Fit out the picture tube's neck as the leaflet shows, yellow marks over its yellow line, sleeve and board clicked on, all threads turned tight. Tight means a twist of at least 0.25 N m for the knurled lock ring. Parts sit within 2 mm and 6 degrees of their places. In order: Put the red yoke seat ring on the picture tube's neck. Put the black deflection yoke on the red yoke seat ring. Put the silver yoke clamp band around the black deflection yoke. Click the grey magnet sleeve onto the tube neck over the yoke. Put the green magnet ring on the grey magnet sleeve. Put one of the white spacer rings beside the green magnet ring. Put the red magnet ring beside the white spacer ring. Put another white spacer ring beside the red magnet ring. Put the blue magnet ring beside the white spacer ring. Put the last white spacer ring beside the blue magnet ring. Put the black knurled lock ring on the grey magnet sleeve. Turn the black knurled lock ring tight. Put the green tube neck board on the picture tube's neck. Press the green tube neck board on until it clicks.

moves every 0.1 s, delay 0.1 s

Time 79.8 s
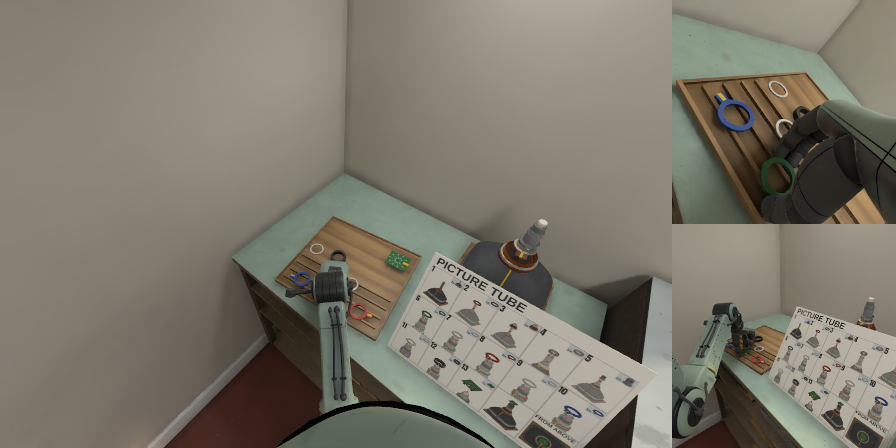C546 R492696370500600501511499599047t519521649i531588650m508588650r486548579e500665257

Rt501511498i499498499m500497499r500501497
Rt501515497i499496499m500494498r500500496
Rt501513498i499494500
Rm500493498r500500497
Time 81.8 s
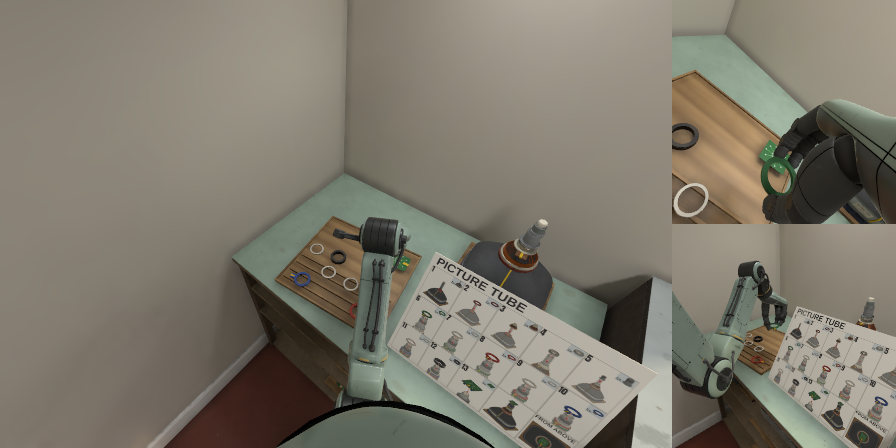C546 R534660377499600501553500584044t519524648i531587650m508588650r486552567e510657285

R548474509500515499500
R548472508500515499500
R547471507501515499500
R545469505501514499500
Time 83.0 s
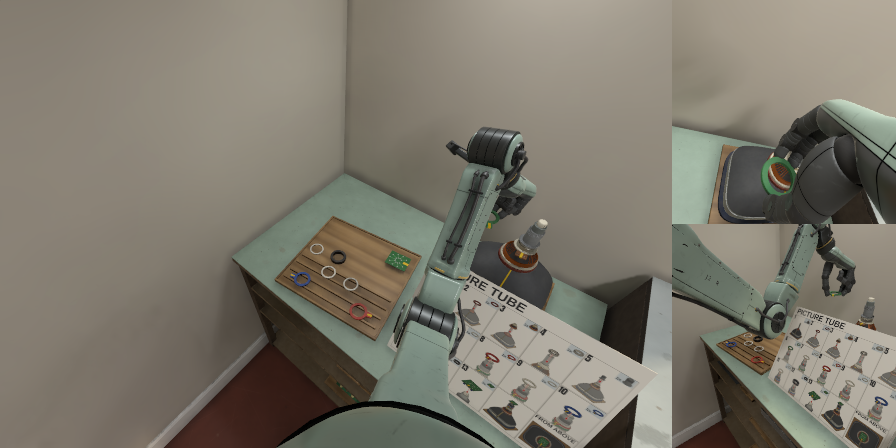C546 R597624381499600503593500538044t519524648i531587650m508588650r486552567e542627312

R553490496501509499500t502512498i499494499
R552495496501508499500
R547501496501507499500
R530511498500505499500
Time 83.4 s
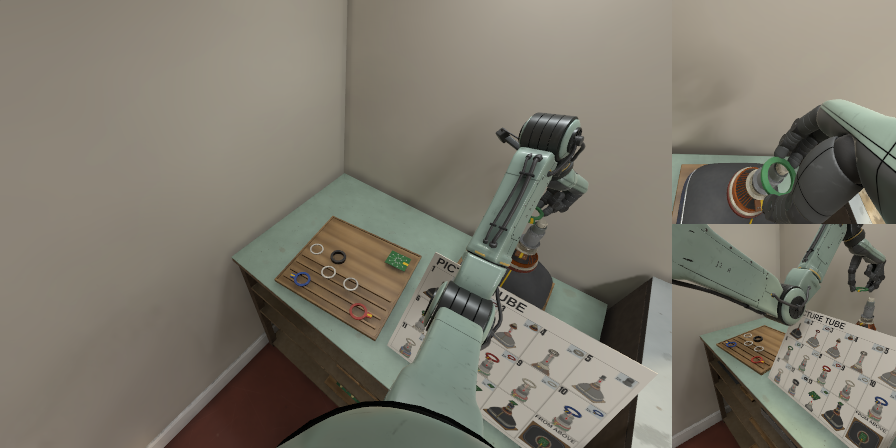C546 R620621379499600503597500525045t519524648i531588650m508588650r486552567e554618312

R512518499
R502514500
hold
hold
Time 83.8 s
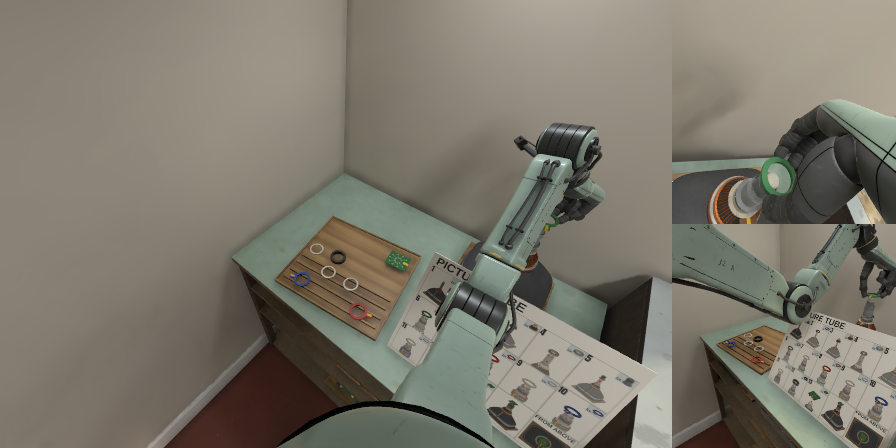C546 R626626378500600503597499522045t519524648i531588650m508588650r486552567e554619310

hold
hold
hold
R499500501
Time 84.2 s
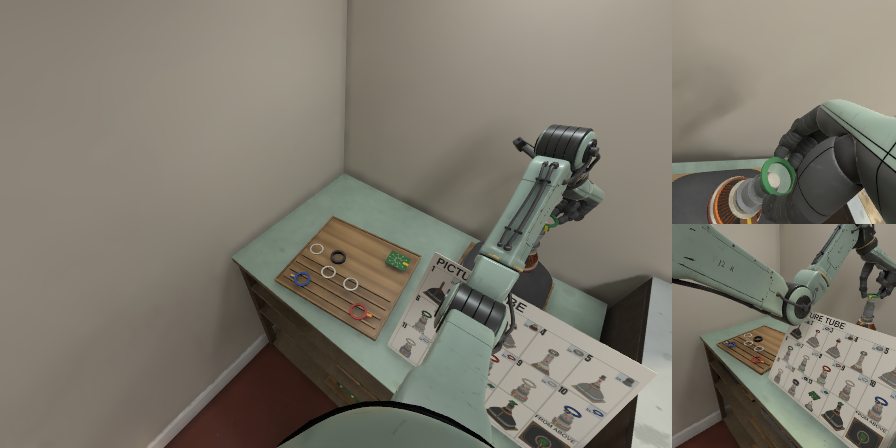C546 R626626378500600503597499522045t519524648i531588650m508588650r486552567e554620310

hold
hold
hold
R499507500
R498515500499500500500
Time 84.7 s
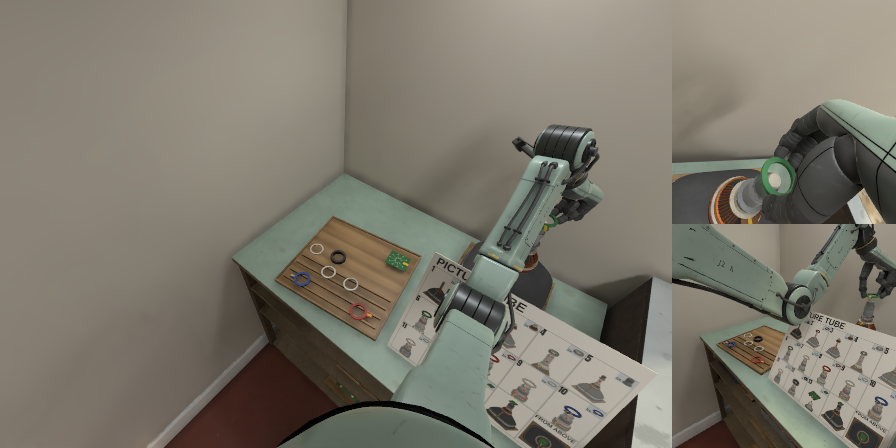C546 R625627379501600503597499522045t519524648i531588650m508588650r486552567e554620310

R498520501498501500500
R499519501499502500500
R500513500500504500500
R500505500500505499500
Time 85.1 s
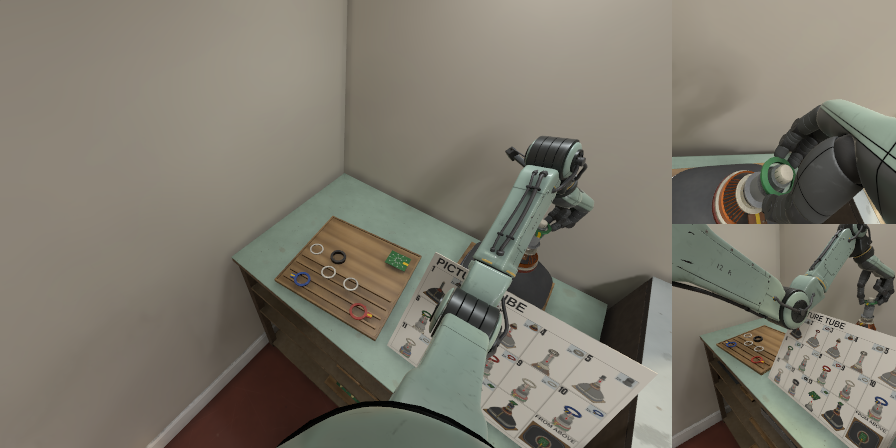C546 R625635379500600501598500520045t519524648i531588650m508588650r486552567e552623309

R500501500500506499500
R499502500500507500500
R500502500500507500500
R500502500500506500500
